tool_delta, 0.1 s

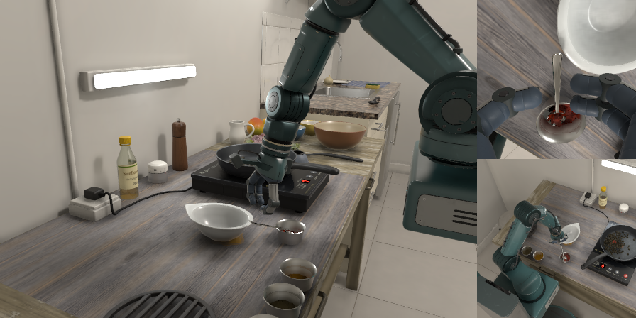R 49 333 717, -21 98 1, -35 -9 93, 19, tips 0 -18 108, 10 16 109, -10 16 109. Camera 426, 0 30 95, 100 -1 0

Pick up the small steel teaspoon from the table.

R496499514493509505501t500500500i500500500m500500500
